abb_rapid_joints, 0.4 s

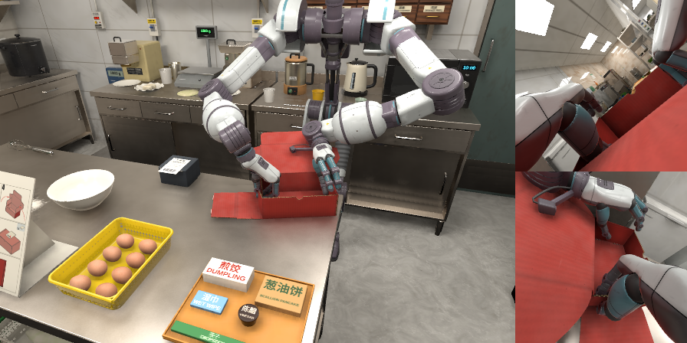R joints 71 32 -59 79 82 -79 -51, 708 -113 821, -13 -17 -98, 1 99 -17, 0, tips 15 43 154, 31 55 150, 6 66 151. L joints 90 30 -113 111 -6 -110 109, 686 114 877, 53 40 -75, -74 -22 -64, 86, tips 29 -8 154, 30 -114 155, 6 -114 155. Torso joints 505. Base. Camera 1638 207 1464, -82 -30 -49, -33 94 -2
T_ROB_R: MoveAbsJ [70.9,31.6,-58.6,78.7,82.4,-79.3,-50.7], vmax, fine, tool0;
T_ROB_R: g_MoveTo 0.0;
T_ROB_R: Set_thumb [15.0,43.4,153.5];
T_ROB_R: Set_index [30.7,54.9,149.9];
T_ROB_R: Set_middle [5.8,66.5,150.8];
T_ROB_L: MoveAbsJ [90.2,29.8,-113.0,110.9,-5.8,-110.3,109.5], vmax, fine, tool0;
T_ROB_L: g_MoveTo 85.6;
T_ROB_L: Set_thumb [29.5,-7.6,154.3];
T_ROB_L: Set_index [30.1,-113.6,155.0];
T_ROB_L: Set_middle [5.9,-113.5,154.6];
Set_torso [504.6];
Set_base [0.0,0.0,0.0];

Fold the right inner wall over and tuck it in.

T_ROB_R: MoveAbsJ [70.3,30.9,-59.1,76.5,82.3,-78.9,-51.3], vmax, fine, tool0;
T_ROB_R: g_MoveTo 0.5;
T_ROB_R: Set_thumb [24.1,77.2,140.8];
T_ROB_R: Set_index [29.4,48.6,146.6];
T_ROB_R: Set_middle [6.0,59.2,149.9];
T_ROB_L: MoveAbsJ [79.2,29.7,-102.0,108.3,-18.9,-114.0,99.4], vmax, fine, tool0;
T_ROB_L: g_MoveTo 43.1;
T_ROB_L: Set_thumb [22.9,-34.0,151.4];
T_ROB_L: Set_index [29.4,-93.3,154.3];
T_ROB_L: Set_middle [5.8,-99.3,153.5];
Set_torso [503.2];
Set_base [-0.1,0.1,0.0];
